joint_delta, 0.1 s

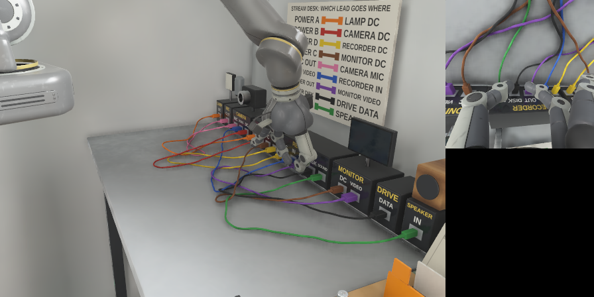R joints 0 57 -47 105 -82 -57 23, 577 -289 928, 30 7 -95, 20 97 14, 21, tips 0 -24 176, 30 119 162, 0 21 178, -30 124 158. Torso joints 879. Base. Camera -112 -824 1267, 62 71 -34, 75 -66 0

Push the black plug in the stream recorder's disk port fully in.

R503506504494502502500501t500499500i500506495m500500500r500501499
